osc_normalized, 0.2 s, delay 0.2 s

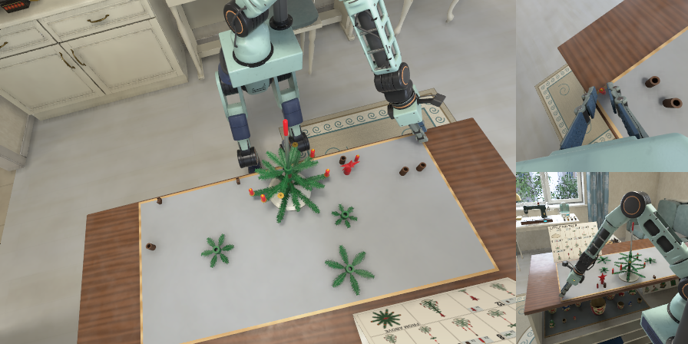R 465 450 52, 23 52 -83, 92 -40 1, 26. Camera 842 -82 849, -44 -1 -90, 23 97 -13

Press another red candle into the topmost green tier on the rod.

[0.000, 0.000, 0.000, 0.000, 0.000, 0.000, 0.62]
